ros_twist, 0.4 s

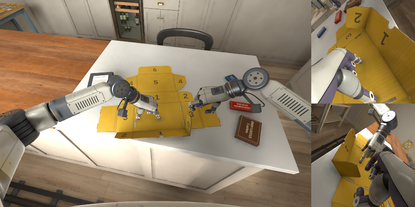R 467 -176 98, 1 23 -97, 3 97 23, 27, tips 16 17 106, 16 76 107, 6 44 74, -10 40 66, -22 39 60. L 493 31 15, 1 1 -100, -5 100 1, 59, tips 15 4 125, 14 -96 126, 6 -44 67, -10 -42 60, -21 -40 54. Base. Head 0 52. Camera 121 1 593, 62 0 -79, 0 -100 0

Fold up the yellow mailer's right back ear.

right_twist: {linear: {x: 0.199, y: -0.027, z: -0.074}, angular: {x: 0.00, y: 0.00, z: 0.00}}
right_gripper: {position: 0.027}
right_thumb: {thumb_x: 0.000, thumb_y: 0.000, thumb_z: 0.000}
right_index: {index_x: 0.000, index_y: 0.000, index_z: 0.000}
right_middle: {middle_x: 0.000, middle_y: 0.000, middle_z: 0.000}
right_ring: {ring_x: 0.000, ring_y: 0.000, ring_z: 0.000}
right_little: {little_x: 0.000, little_y: 0.000, little_z: 0.000}
left_twist: {linear: {x: 0.000, y: 0.000, z: 0.000}, angular: {x: 0.00, y: 0.00, z: 0.00}}
left_gripper: {position: 0.043}
left_thumb: {thumb_x: -0.002, thumb_y: -0.009, thumb_z: 0.002}
left_index: {index_x: 0.000, index_y: 0.009, index_z: 0.002}
left_middle: {middle_x: 0.000, middle_y: 0.000, middle_z: 0.000}
left_ring: {ring_x: 0.001, ring_y: -0.001, ring_z: -0.003}
left_little: {little_x: 0.002, little_y: -0.001, little_z: -0.002}
cmd_vel: {linear: {x: 0.000, y: 0.000}, angular: {z: 0.000}}
head: {pan: 0.00, tilt: 0.00}
